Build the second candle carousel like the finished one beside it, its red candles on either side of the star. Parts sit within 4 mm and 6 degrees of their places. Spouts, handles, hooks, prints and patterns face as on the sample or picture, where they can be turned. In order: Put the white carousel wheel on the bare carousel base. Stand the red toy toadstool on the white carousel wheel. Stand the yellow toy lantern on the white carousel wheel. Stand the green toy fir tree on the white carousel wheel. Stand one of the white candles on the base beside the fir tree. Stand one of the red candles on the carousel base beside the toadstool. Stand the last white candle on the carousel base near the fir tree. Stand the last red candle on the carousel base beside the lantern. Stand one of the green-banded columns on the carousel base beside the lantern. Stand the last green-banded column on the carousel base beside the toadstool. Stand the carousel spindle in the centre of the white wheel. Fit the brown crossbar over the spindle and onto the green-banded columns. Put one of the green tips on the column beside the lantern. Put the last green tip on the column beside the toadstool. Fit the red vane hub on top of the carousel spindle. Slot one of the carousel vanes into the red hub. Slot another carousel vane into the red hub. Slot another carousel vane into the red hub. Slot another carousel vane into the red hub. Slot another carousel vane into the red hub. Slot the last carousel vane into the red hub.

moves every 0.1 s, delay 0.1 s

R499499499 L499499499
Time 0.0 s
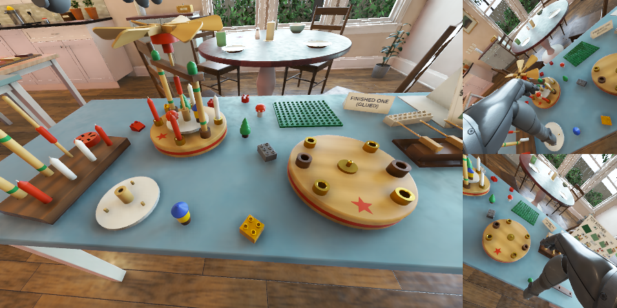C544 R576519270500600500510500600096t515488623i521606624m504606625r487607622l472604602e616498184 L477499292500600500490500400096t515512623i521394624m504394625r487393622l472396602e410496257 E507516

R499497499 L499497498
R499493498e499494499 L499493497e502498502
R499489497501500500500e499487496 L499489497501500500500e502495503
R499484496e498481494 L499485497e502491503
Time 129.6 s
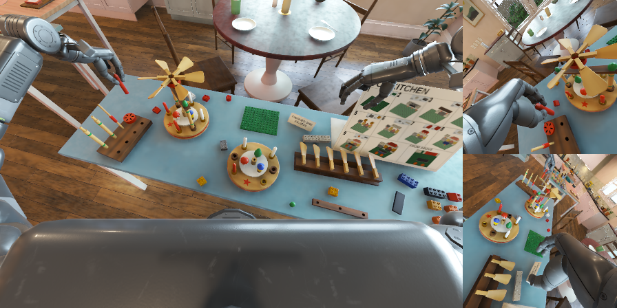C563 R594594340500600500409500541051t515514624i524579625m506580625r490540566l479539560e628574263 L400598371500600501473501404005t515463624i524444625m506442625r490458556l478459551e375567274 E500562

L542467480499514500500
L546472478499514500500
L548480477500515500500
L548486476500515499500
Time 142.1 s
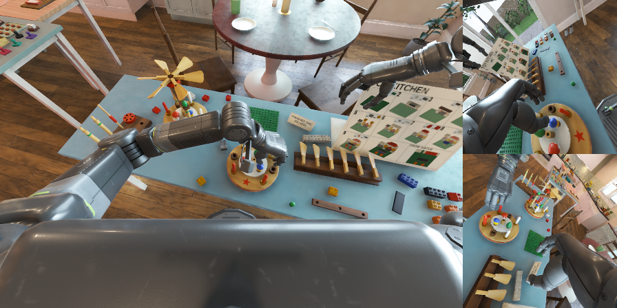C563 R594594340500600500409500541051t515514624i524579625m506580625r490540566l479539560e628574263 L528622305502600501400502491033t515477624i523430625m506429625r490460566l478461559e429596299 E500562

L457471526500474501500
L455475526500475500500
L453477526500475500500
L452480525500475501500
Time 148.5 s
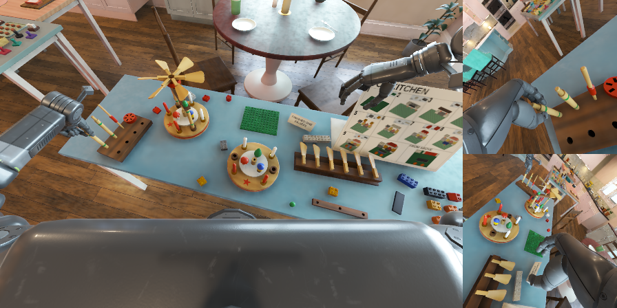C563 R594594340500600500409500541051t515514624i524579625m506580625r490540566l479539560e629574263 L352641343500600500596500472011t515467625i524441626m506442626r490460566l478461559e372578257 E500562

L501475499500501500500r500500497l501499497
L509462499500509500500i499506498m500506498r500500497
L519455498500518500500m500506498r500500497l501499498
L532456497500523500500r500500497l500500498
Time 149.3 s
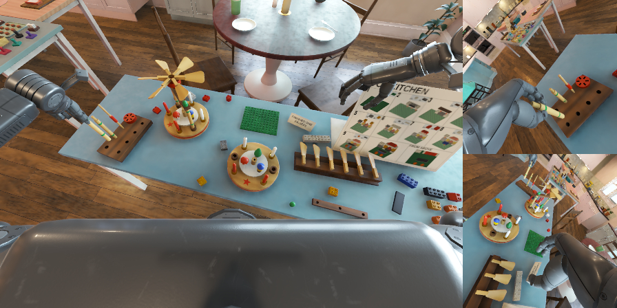C563 R594594340500600500409500541051t515514624i524579625m506580625r490540566l479539560e629574263 L369617342500600500578501437008t515464624i524440625m506443625r490459559l479460553e366565250 E500562

L554482496499525499500i498508497r500499498
L555485496500525499500l500499499
L555486495500525499500
L555488494500524500500r499499499
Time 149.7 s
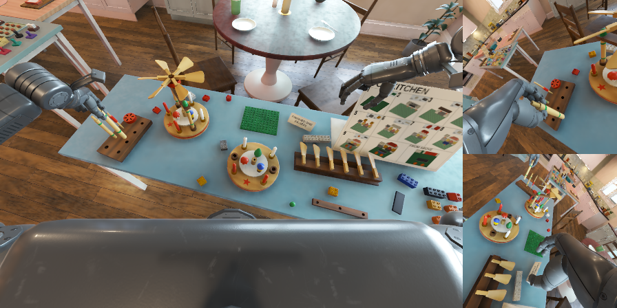C563 R594594340500600500409500541051t515514624i524579625m506580625r490540566l479539560e629574263 L392609340500600500550500414007t516464624i524440625m505443625r490458557l478459551e365563249 E500562

L556489494500524500500
L555491494500524499500
L555491493500524499500
L555493493500524500500
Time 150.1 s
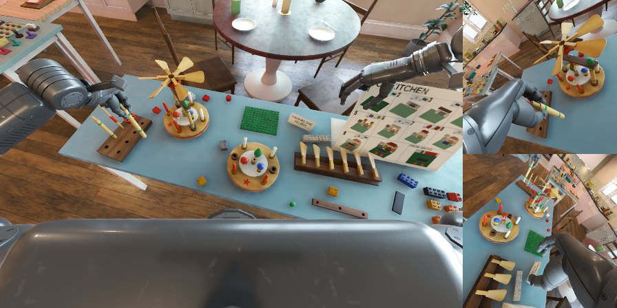C563 R594594340500600500409500541051t515514624i524579625m506580625r490540566l479539560e628574263 L415605338500600500517500402007t516464624i523440625m505443625r489457556l478458551e367567255 E500562

L556494492500524500500
L556495492500524499500e516515527
L555495492500524499500e518512529
L556496491500524499500
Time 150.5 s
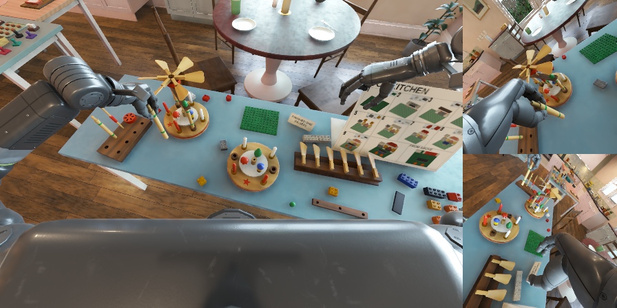C563 R594594340500600500409500541051t515514624i524579625m506580625r490540566l479539560e628574263 L438602335500600500483500401007t516464624i523440625m505443625r489457556l478458551e373574265 E500562

L556497490500524500500t500487496
L556498490500524500500
L555499490500524499500
L555501489499524499500
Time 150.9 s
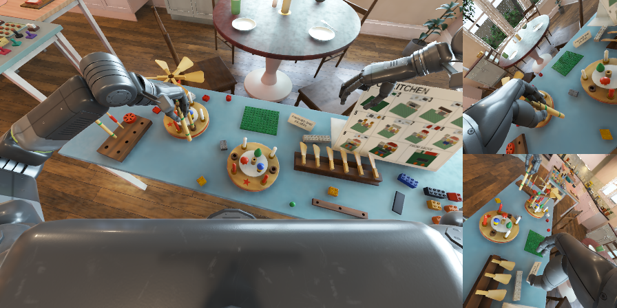C563 R594594340500600500409500541051t515514624i524579625m506580625r490540566l479539560e628574263 L462601331500600500450500413007t515464624i523440625m505443625r489457556l478458551e383580279 E500562

L554501489500523500500
L555502488500524500500
L555503488500524499500
L554504488500523499500
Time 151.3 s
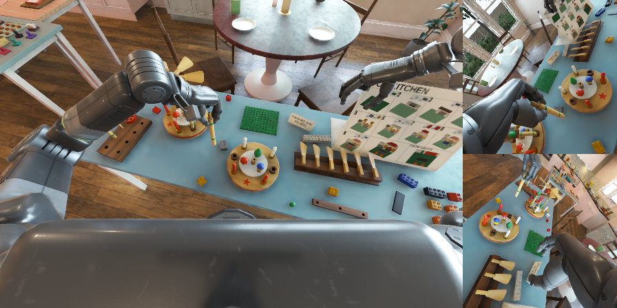C563 R594594340500600500409500541051t515514624i524579625m506580625r490540566l479539560e628574263 L486602327499600499423499436007t515464624i523440625m505443625r489457556l478458551e398584291 E500562

L553505487500523499500
L554507487500523499500
L553510486500523499500
L552512486500523499500
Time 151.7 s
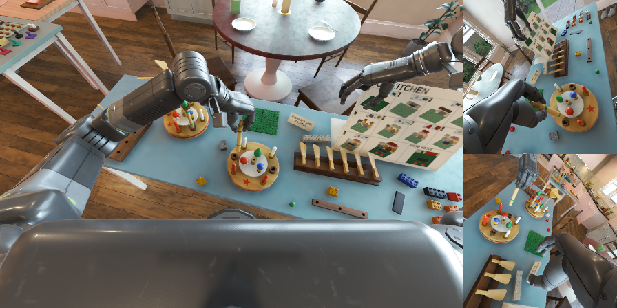C563 R594594340500600500409500541051t515514624i524579625m506580625r490540566l479539560e628574263 L509605322500600499406499465007t515464624i523440625m505443625r489457556l478458551e415586301 E500562

L551514486501523499500
L550519487501523499500
L546524487500523500500
L536528489500520500500
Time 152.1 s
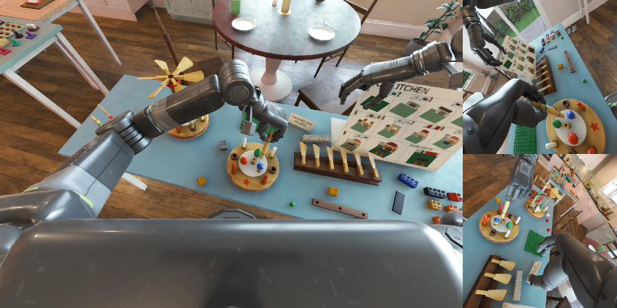C563 R594594340500600500409500541051t515514624i524579625m506580625r490540566l479539560e628574263 L531611317500600500400500499007t515464624i523440625m505443625r489457556l478458551e435588305 E500562

L527530492500518499500
L514526496500513499500
L504519498500507499500
L499511499501503499500
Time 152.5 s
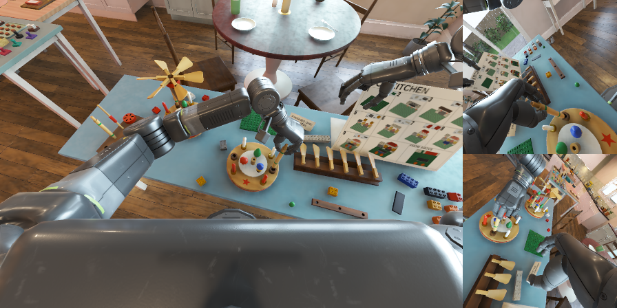C563 R594594340500600500409500541051t515514624i524579625m506580625r490540566l479539560e627574263 L543623314499600499403499524007t515464624i523440625m505443625r489457556l478458551e447591304 E500562

L498505499
L499501499
hold
hold
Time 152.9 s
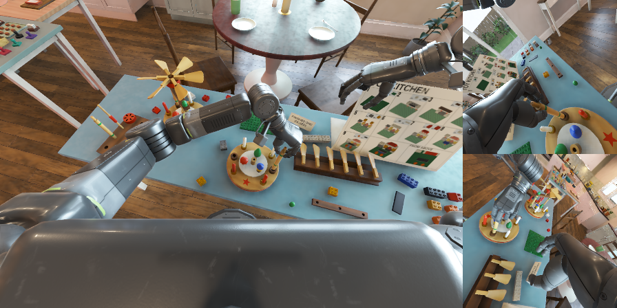C563 R594594340500600500409500541051t515514624i524579625m506580625r490540566l479539560e628574263 L543627314500600500404500527007t515464624i523440625m505443625r489457556l478458551e447592303 E500562

L499499499
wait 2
Lt499487495i499509497
hold
L498499499
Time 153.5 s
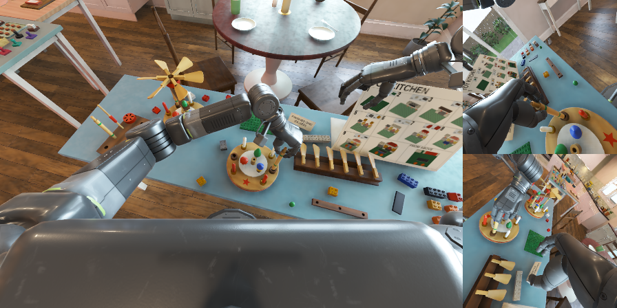C563 R594594340500600500409500541051t515514624i524579625m506580625r490540566l479539560e628574263 L543627314500600500404500527007t514464624i524440625m505443625r489457556l478458551e447592303 E500562

L497499499
hold
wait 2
Lt502487496
hold
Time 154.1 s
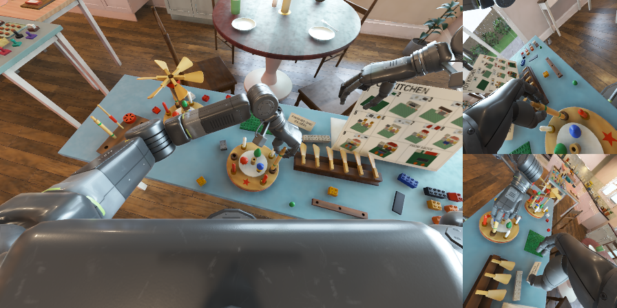C563 R594594340500600500409500541051t515514624i524579625m506580625r490540566l479539560e628574263 L543627314500600500404500527007t514464624i524441625m505443625r489457556l478458551e447592303 E500562

hold
L499499499500500499500
L499499498500500498500
L499500498
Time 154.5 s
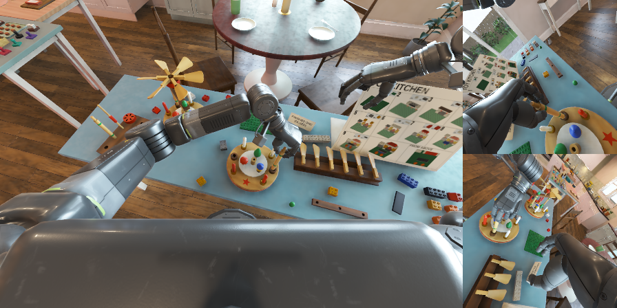C563 R594594340500600500409500541051t515514624i524579625m506580625r490540566l479539560e628574263 L543627314500600500404500527007t514464624i524441625m505443625r489457556l478458551e446592303 E500562

L499500498500500499500
L499501499
L499502499
L499503499
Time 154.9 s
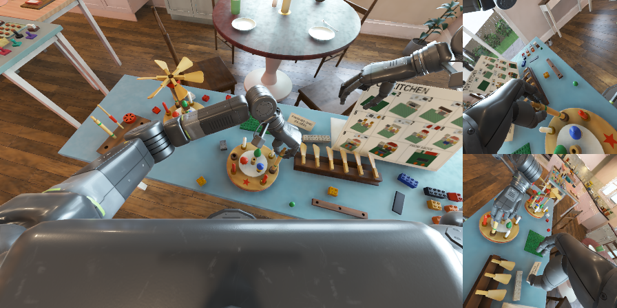C563 R594594340500600500409500541051t515514624i524579625m506580625r490540566l479539560e628574263 L543628313502600500404502527007t514464624i524441625m505443625r489457556l478458551e446593302 E500562

L499503499
L499503499
L499503499
L498503499
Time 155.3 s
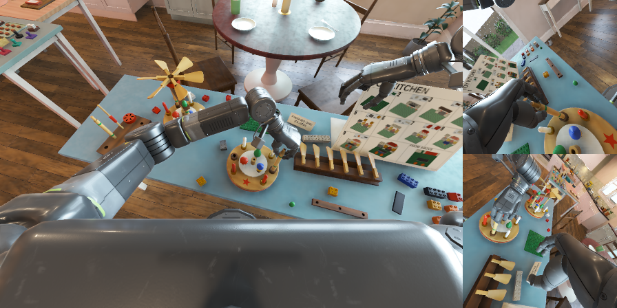C563 R594594340500600500409500541051t515514624i524579625m506580625r490540566l479539560e628574263 L543629313502600500404502527007t514464624i524441625m505443625r489457556l478458551e446594302 E500562

L498503499
L498503499
L499503499
L499503499
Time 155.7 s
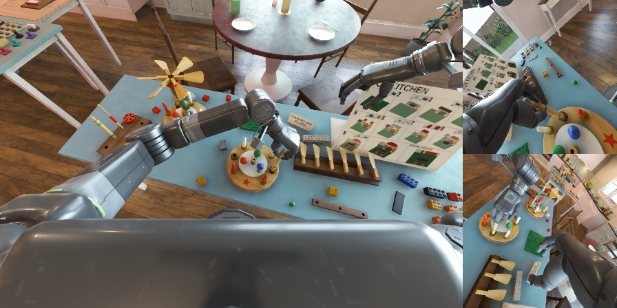C563 R594594340500600500409500541051t515514624i524579625m506580625r490540566l479539560e628574263 L543630314502600500404502527007t514464624i524441625m505444625r489457556l478458551e446594302 E500562

hold
L499500499
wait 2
L499502499t503487496i498509497
L499504499
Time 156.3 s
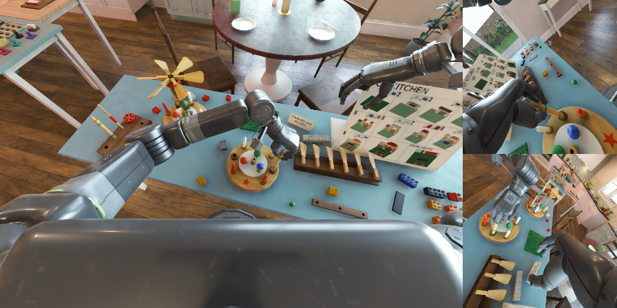C563 R594594340500600500409500541051t515514624i524579625m506580625r490540566l479539560e628574263 L543631314502600500404502527007t514464624i524441625m505444625r489457556l478458551e446595301 E500562

L499505499
L499505499
L499505499
L499505499
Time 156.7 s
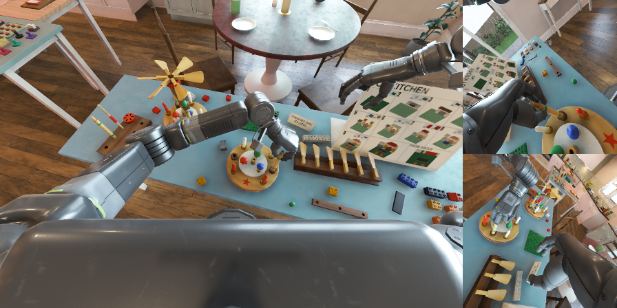C563 R594594340500600500409500541051t515514624i524579625m506580625r490540566l479539560e628574263 L543633314502600500404502527007t515464624i524441625m505444625r489457556l478458551e446595301 E500562

hold
L499503499
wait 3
L499501499
L500500499t501490497i498507497m500504498
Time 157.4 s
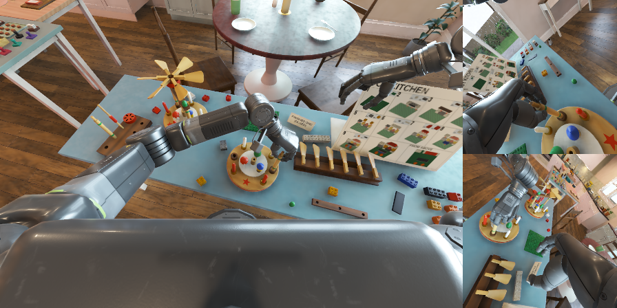C563 R594594340500600500409500541051t515514624i524579625m506580625r490540566l479539560e628574263 L543634314502600500404502527007t515464624i524441625m505444625r489457556l478458551e446596301 E500562

Lt500497499i499502499m500501499
L499500500t500501500i500499500m500499500
Lt500501500m500499500
Lt500502500i500498500m500498500
L499499499t500502500i500498500m500497500
Lt500505500i500494500m500492500r500501501l500501501
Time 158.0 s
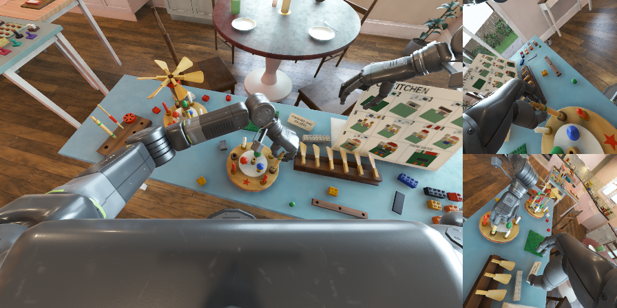C563 R594594340500600500409500541051t515514624i524579625m506580625r490540566l479539560e628574263 L543634313502600500404502527011t515467624i524439625m505442625r489457556l478458551e446596301 E500562

Lt500509500i500490500m500488500r501503503l500500503
Li500493500r500502506l501502505
Lm501495500l501501503
Lr500500503l501502503
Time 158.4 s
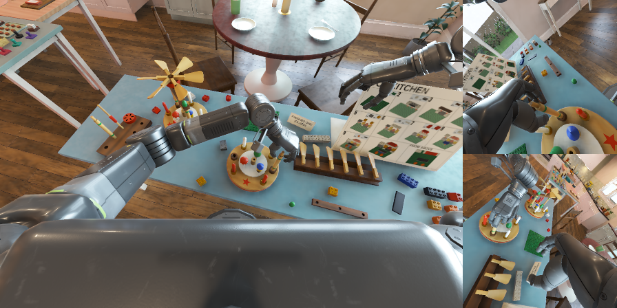C563 R594594340500600500409500541051t515514624i524579625m506580625r490540566l479539560e628574263 L543634313502600500404502527029t515475624i524430625m505431625r490460559l478459554e446596301 E500562

L499497499r500500502l501501503
L499486499r500500502
L499474499r500500502
L498465500500499499500r500500502l500500502
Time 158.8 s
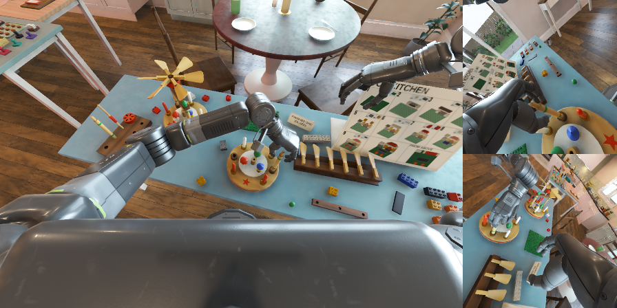C563 R594594340500600500409500541051t515514624i524579625m506580625r490540566l479539560e628574263 L543632313502600500404502527032t515476624i524430625m506430625r490460563l479461558e446595301 E500562

L496462500500497500500r500500502
L484466503500492500500l500500501e486485509
L470473506500487500500
L457480509500483500500
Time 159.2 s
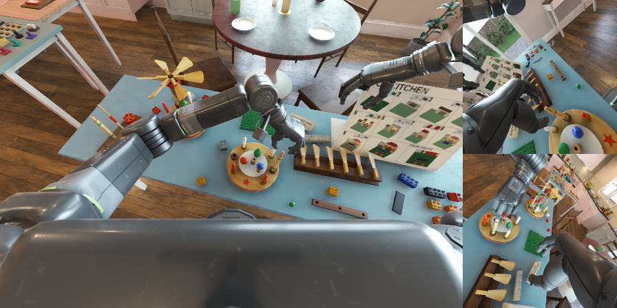C563 R594594340500600500409500541051t515514624i524579625m506580625r490540566l479539560e627574263 L541618314502600500402502522032t515476624i524430625m506430625r490460566l479461560e444589305 E500562

L451484510500481500500
L448486511500480500500
L448488511499480501500
L448490511499480501500
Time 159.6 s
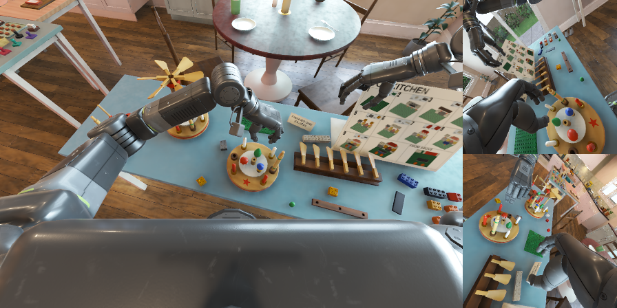C563 R594594340500600500409500541051t515514624i524579625m506580625r490540566l479539560e628574263 L522611318503600501400503495032t515476624i524430625m506430625r490460566l479461560e425588303 E500562

L449492511500481501500
L448492511500481500500
L448493511500480500500
L447494511500480501500
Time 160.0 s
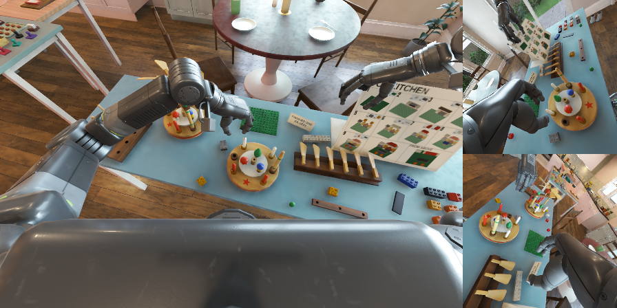C563 R594594340500600500409500541051t515514624i524579625m506580625r490540566l479539560e628574263 L501607323502600501406502467032t515476624i524430625m506430625r490460566l479461560e406587296 E500562

L447494511500480501500
L447494512500480501500
L448495511500481500500
L448496512500481500500
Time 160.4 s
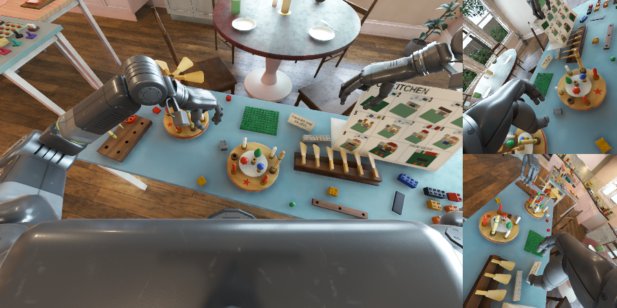C563 R594594340500600500409500541051t515514624i524579625m506580625r490540566l479539560e628574263 L479605328501600501419502441032t515476624i524430625m506430625r490460566l479461560e391583285 E500562

L447497512499480500500
L447497512499480501500
L448497511500480501500
L448498512500480500500
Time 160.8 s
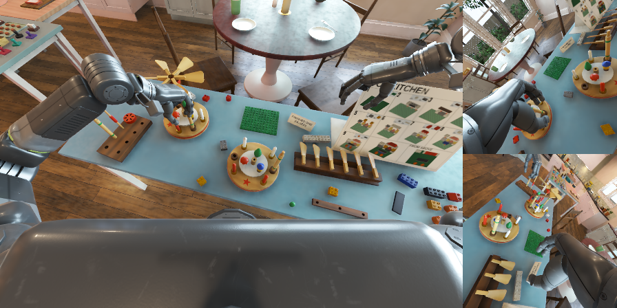C563 R594594340500600500409500541051t515514624i524579625m506580625r490540566l479539560e628574263 L457604334501600501439501421032t515476624i524430625m506430625r490460566l479461560e379578273 E500562

L447499512500480500500
L447499512500480500500
L448500512500480501500
L448501512500481501500
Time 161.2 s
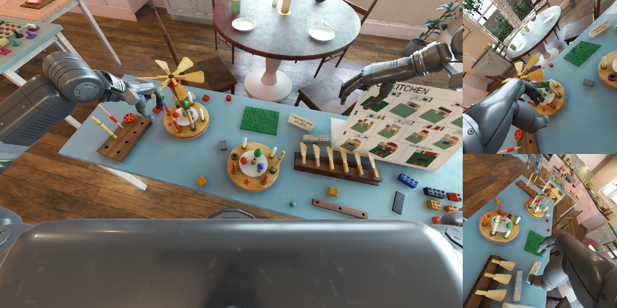C563 R594594340500600500409500541051t515514624i524579625m506580625r490540566l479539560e628574263 L435603339501600501465501406032t515476624i524430625m506430625r490460566l479461560e371572262 E500562

L447501512500480501500
L448502512500480500500
L448502512500480500500
L448504512500480500500
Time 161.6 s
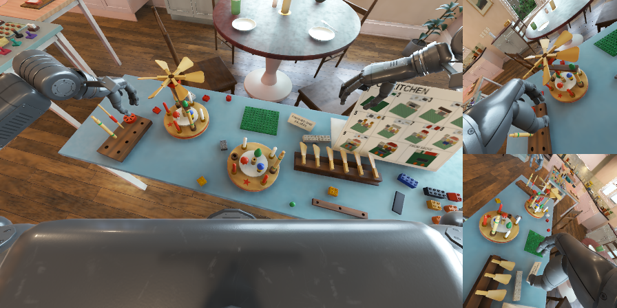C563 R594594340500600500409500541051t515514624i524579625m506580625r490540566l479539560e628574263 L413604344500600500493500400032t515476624i524430625m506430625r490460566l479461560e367566255 E500562

L448505512500480501500
L448506512500480501500e498495497
L448507512500480500500
L449509511500481500500
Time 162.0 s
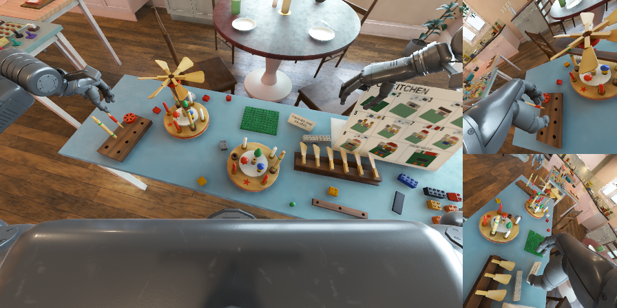C563 R594594340500600500409500541051t515514624i524579625m506580625r490540566l479539560e629574263 L391606349500600500522500402032t515476624i524430625m506430625r490460566l479461560e366564252 E500562

L450513511500480500500
L451516511500480501500
L454520511500480501500
L462525509500482501500
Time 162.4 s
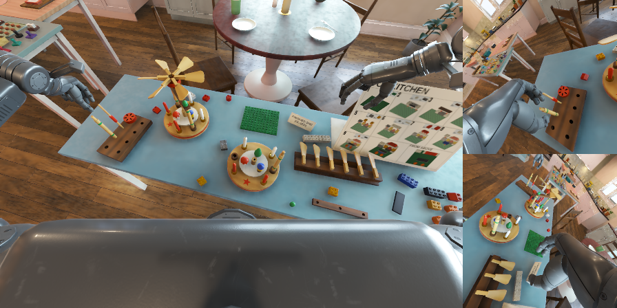C563 R594594340500600500409500541051t515514624i524579625m506580625r490540566l479539560e629574263 L370611353500600500549499413032t515476624i524430625m506430625r490460566l479461560e367566254 E500562

L472528507500484501500
L484525504500489501500
L494519501501494500500
L499511499501497500500
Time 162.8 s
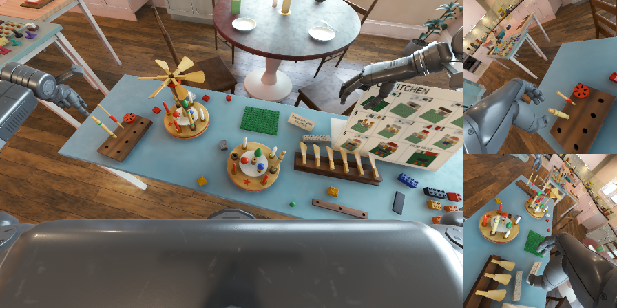C563 R594594340500600500409500541051t515514624i524579625m506580625r490540566l479539560e629574263 L357622356500600499567499426032t515476624i524430625m506430625r490460566l479461560e370572259 E500562

L501505499
hold
L501500500
hold
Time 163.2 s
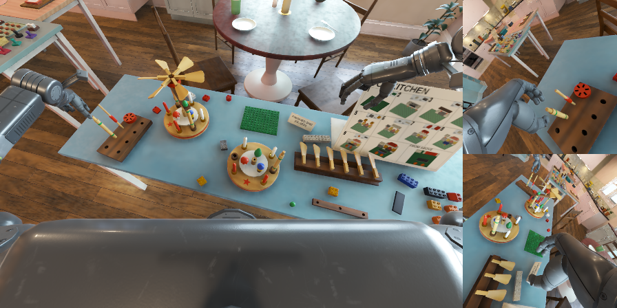C563 R594594340500600500409500541051t515514624i524579625m506580625r490540566l479539560e629574263 L357626356500600500569500428032t515476624i524430625m506430625r490460566l479461560e370573259 E500562

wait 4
L501499499
hold
L501499499
hold
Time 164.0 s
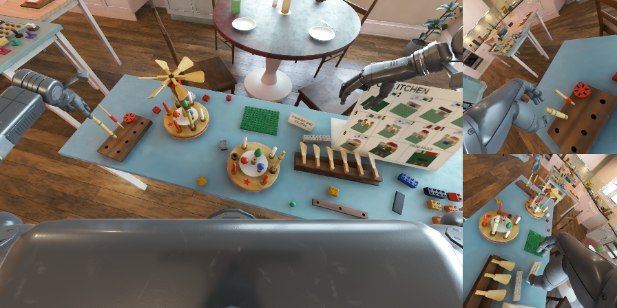C563 R594594340500600500409500541051t515514624i524579625m506580625r490540566l479539560e629574263 L357626356500600500569500428032t515476624i524430625m506430625r490460566l479461560e371573259 E500562

hold
L500508500
L500517500
L500522500
L499521499
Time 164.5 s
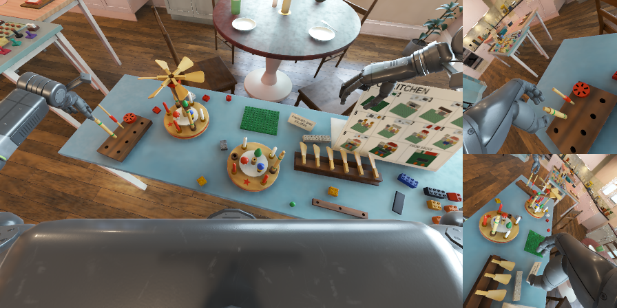C563 R594594340500600500409500541051t515514624i524579625m506580625r490540566l479539560e629574263 L357630357500600500569500428032t515476624i524430625m506430625r490460566l479461560e371575260 E500562

L500521499
L500520499t500497500i500502500m500502500
L501514500t500495500i500504500m500504500
L501508500i500504500m500504500
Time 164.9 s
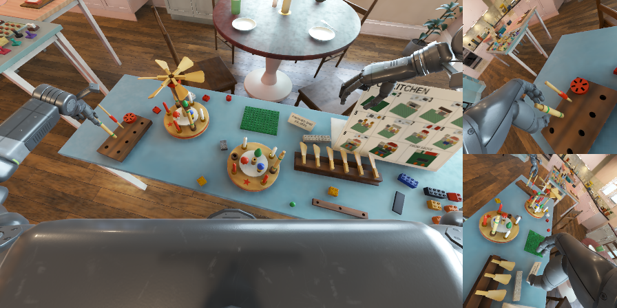C563 R594594340500600500409500541051t515514624i524579625m506580625r490540566l479539560e629574263 L357639357500600500569500428031t515476624i524430625m506430625r490460566l479461560e373578260 E500562

Lt500496500i500504500m500504500
Lt500496500i500504500m500504500
R500499499 Lt500496500i500504500m500504500
Lt500496500i500504500m500504500
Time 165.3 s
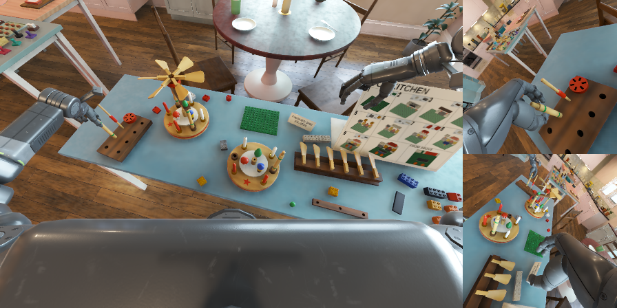C563 R594594340500600500409500541051t515514624i524579625m506580625r490540566l479539560e629574263 L357641357500600500569500428020t515470624i524436625m506436625r490460566l479461560e373579260 E500562

Lt500496500i500504500m500504500
Lt500496500i500504500m500504500
L500499499t500498500i500505500m500505500
Li500501500m500501500
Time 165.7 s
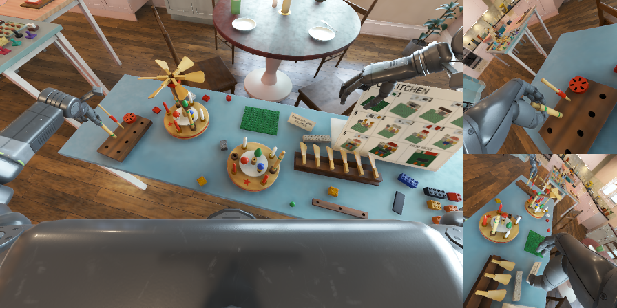C563 R594594340500600500409500541051t515514624i524579625m506580625r490540566l479539560e629574263 L357641357500600500569500428011t515466625i524440625m506440625r490460566l479461560e373579260 E500562

L500497499t501493498i499502499m500502499r500500499l500500499
L500488499t501487495i499503498m500504497r500500497l501500497
L501476499500501500500t501484495i499506498m499506497
L503461499500505500500t501486496r500500497l501499497e491481495
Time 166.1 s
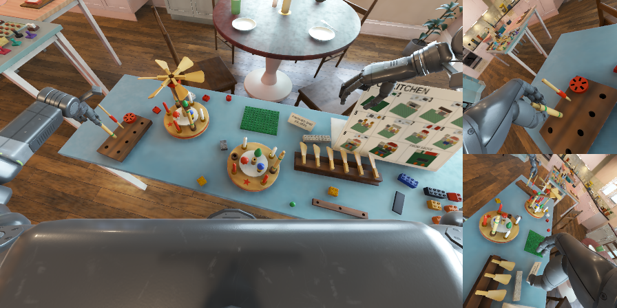C563 R594594340500600500409500541051t515514624i524579625m506580625r490540566l479539560e629574263 L357639356500600500569500428009t515465624i524441625m507441625r490460565l479461559e373579260 E500562

L507451498500510500500t501487496i499507498m499507497r500500497l501500497e489476493
L515448497500513500500m500507497l500500498
L525452495500514500500r500500497l500500498
L534457493500514500500
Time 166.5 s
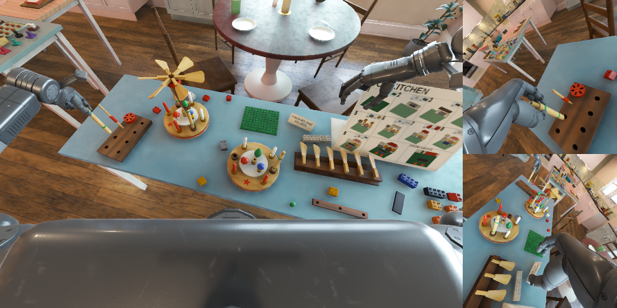C563 R594594340500600500409500541051t515514624i524579625m506580625r490540566l479539560e629574263 L360621356500600500560500420008t515463624i524441625m506441625r490460561l479461555e369570257 E500562

L540462491500514500500r500499497l500499498
L545471490499513500500
L549477490500513499500
L552482489500513499500i498507497r500499499l500499498
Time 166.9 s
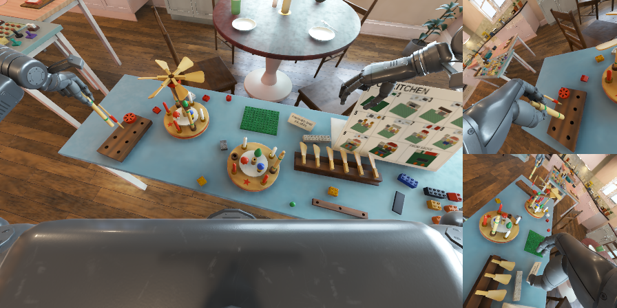C563 R594594340500600500409500541051t515514624i524579625m506580625r490540566l479539560e629574263 L376606353499600500543500410008t515463624i524441625m506441625r490460558l478460553e367565255 E500562

L552487489499513499500
L554491489499513499500
L555494489500513500500t500488496r500499499l500499500
L555497489500513500500
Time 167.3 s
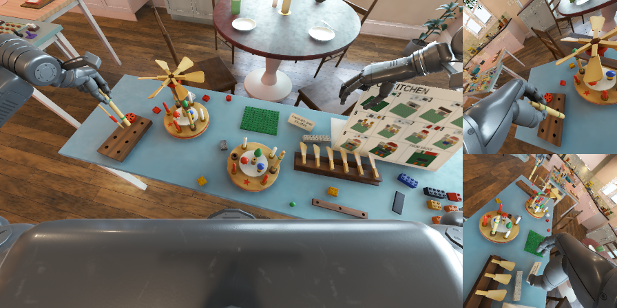C563 R594594340500600500409500541051t515514624i524579625m506580625r490540566l479539560e629574263 L398600349500600500525500403008t515463624i524441625m506441625r490459557l478459551e367566256 E500562

L554499489500512499500e508509516
L554501489500512499500e510509519
L553502489500512500500
L553505488500512500500
